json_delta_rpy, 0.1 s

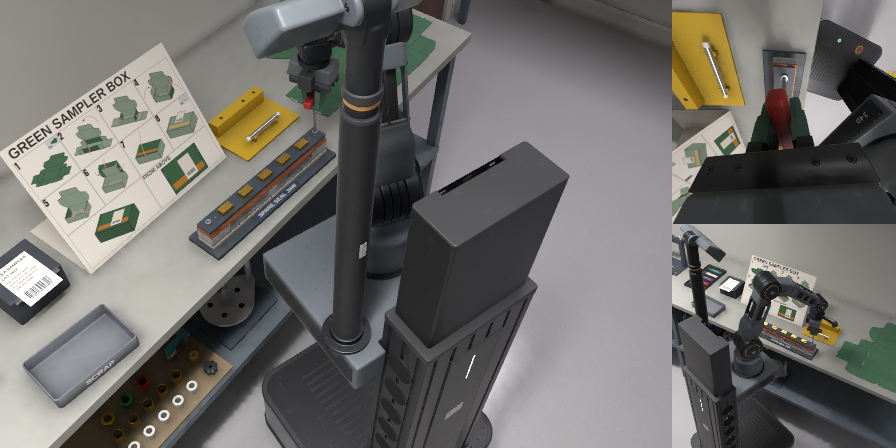R 418 -95 173, -1 0 -100, -86 -50 0, 17. Base. Camera -544 569 1168, 50 -38 -77, -59 -81 2

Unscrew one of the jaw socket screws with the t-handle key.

{"arm": {"position": {"x": -0.3, "y": -0.1, "z": 1.5}, "rotation": {"roll": 0.0, "pitch": -0.1, "yaw": -0.4}, "grip": 0.01}}
